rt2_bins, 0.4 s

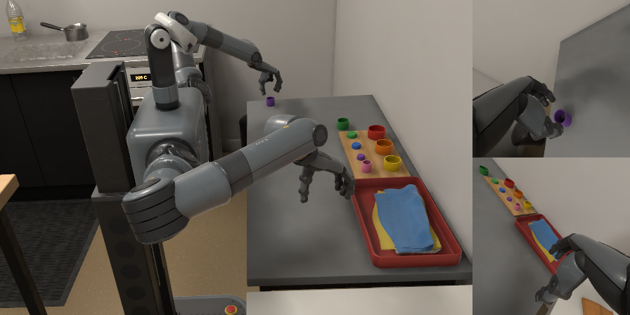R 426 -190 179, -1 0 -100, 95 32 -1, 79, tips 16 -1 124, 28 95 125, 6 95 124, -17 95 121. L 349 718 69, -1 0 -100, -86 -51 1, 47, tips 17 -15 124, 26 -78 125, 6 -79 125, -13 -40 67. Base. Camera 268 -1098 829, -4 86 -51, 100 1 -7

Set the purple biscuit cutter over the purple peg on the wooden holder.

0 128 128 128 128 128 128 44 128 128 128 128 128 128 128 128 128 128 128 128 127 128 123 128 126 128 130 128 128 128 128 128 128 128 128 128 128 128 128 128 128 128
